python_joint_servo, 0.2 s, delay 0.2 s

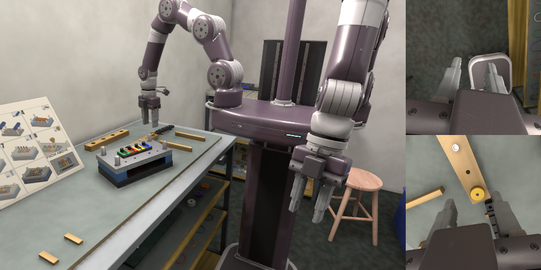R joints 96 26 28 102 1 25 -84, 23 -549 98, 1 1 -100, -23 -97 -2, 54. L joints -7 18 21 117 11 12 -22, 422 133 149, 21 -6 -98, -32 -95 -1, 36. Torso joints 784. Base. Camera 880 113 462, -84 -39 -36, -43 90 3
right.servo_j([1.682, 0.461, 0.480, 1.774, 0.025, 0.438, -1.469])
right.gripper.move(0.054)
left.servo_j([-0.124, 0.313, 0.366, 2.040, 0.189, 0.207, -0.379])
left.gripper.move(0.036)
torso.move(0.784)
base.move(0.000, 0.000, 0.000)

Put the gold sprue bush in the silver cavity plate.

right.servo_j([1.707, 0.499, 0.487, 1.744, 0.008, 0.418, -1.497])
left.servo_j([-0.124, 0.313, 0.366, 2.041, 0.186, 0.206, -0.376])
